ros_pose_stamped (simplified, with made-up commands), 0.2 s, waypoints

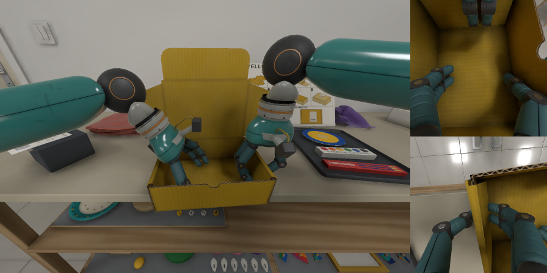R 444 -126 828, 0 2 -100, 2 100 2, 15, tips 0 -9 144, 12 22 145, -12 24 145. L 446 12 822, 3 -54 -84, -100 3 -6, 89, tips 0 54 145, 12 -52 147, -12 -54 147. Base. Head 0 28. Camera 198 0 1060, 88 0 -47, 0 -100 0
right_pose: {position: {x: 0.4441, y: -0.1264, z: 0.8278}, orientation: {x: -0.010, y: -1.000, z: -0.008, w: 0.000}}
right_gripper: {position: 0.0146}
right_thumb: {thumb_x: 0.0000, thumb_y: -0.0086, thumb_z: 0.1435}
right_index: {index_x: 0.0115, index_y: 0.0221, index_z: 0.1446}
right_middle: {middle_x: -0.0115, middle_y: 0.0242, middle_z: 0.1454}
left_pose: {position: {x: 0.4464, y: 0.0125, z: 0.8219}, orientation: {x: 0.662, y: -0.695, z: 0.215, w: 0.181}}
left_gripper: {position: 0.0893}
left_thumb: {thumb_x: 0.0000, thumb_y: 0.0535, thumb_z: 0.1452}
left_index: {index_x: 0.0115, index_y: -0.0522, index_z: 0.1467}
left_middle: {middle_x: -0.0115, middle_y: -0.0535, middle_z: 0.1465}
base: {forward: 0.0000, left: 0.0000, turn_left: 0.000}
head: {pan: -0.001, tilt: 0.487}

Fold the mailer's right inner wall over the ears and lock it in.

right_pose: {position: {x: 0.4451, y: -0.1274, z: 0.8309}, orientation: {x: -0.010, y: -1.000, z: -0.008, w: 0.000}}
right_gripper: {position: 0.0000}
right_thumb: {thumb_x: 0.0000, thumb_y: 0.0189, thumb_z: 0.1261}
right_index: {index_x: 0.0115, index_y: 0.0043, index_z: 0.1379}
right_middle: {middle_x: -0.0115, middle_y: 0.0032, middle_z: 0.1384}
left_pose: {position: {x: 0.4449, y: 0.0144, z: 0.8068}, orientation: {x: 0.661, y: -0.699, z: 0.215, w: 0.170}}
left_gripper: {position: 0.0885}
left_thumb: {thumb_x: 0.0000, thumb_y: 0.0532, thumb_z: 0.1461}
left_index: {index_x: 0.0115, index_y: -0.0518, index_z: 0.1465}
left_middle: {middle_x: -0.0115, middle_y: -0.0517, middle_z: 0.1464}
